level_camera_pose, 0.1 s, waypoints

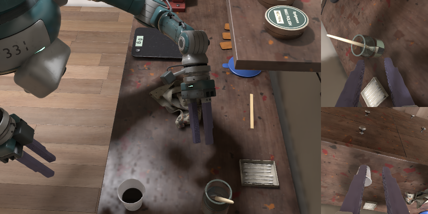R -247 625 371, 38 93 5, -12 0 99, 26. L 95 655 460, 10 68 -73, -57 64 51, 34. Camera 790, -1 76 65, 100 1 0
R438656343538593505488500599026 L524664365510568427443564551034

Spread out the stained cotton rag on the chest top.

R439656343 L520667375503584445495555583034
